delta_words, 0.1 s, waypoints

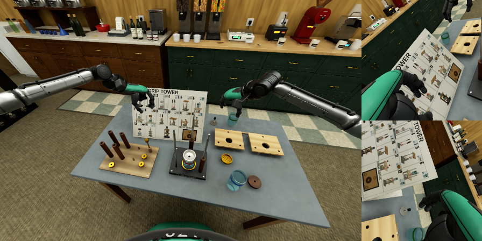R 229 397 456, 21 97 12, -56 1 83, 70, tips 15 4 125, 24 89 126, 6 89 125, -10 40 66, -22 39 60. L -161 387 458, 13 99 -11, -71 2 -70, 35, tips 15 -22 124, 24 -72 125, 6 -72 125, -10 -40 66, -22 -39 59. Base. Head 0 43. Camera 1390, 0 72 70, 100 0 0

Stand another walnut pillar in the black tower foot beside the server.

R left 1 tipaway 0 open 1t500500500i500500500m500500500r500500500l501500499 L left 1 cw 1 close 1t500500500i500500500m500500500r500501499l500500500 B495472590 E499500
